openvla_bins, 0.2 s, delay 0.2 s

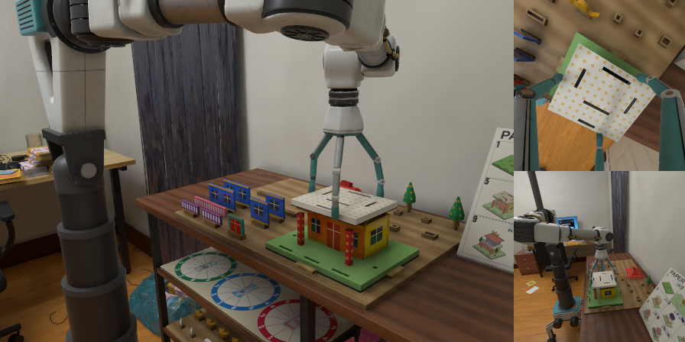R 183 61 892, 4 97 26, 65 17 -74, 162, tips 0 -86 200, 75 44 200, -77 45 200. Base. Camera 432, -4 -97 -26

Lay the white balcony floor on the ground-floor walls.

128 130 129 128 128 128 214 128 128 128 128 128 128 128 128 128 128 128 128
